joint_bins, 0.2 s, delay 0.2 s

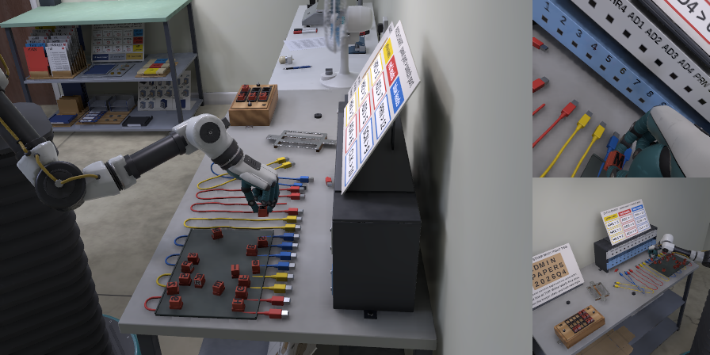R joints 16 36 88 16 -73 34, 502 -512 920, 0 0 -100, 82 -57 0, 6, tips 15 32 124, 16 62 125, 6 44 69, -10 40 61, -21 39 55. Torso joints 403. Base. Camera 23 -1448 1570, 41 78 -48, 87 -50 -7

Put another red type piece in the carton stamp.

164 90 84 66 114 171 0 128 128 128 128 128 128 128 128 127 128 128 127 128 129 127 128 128 128 128
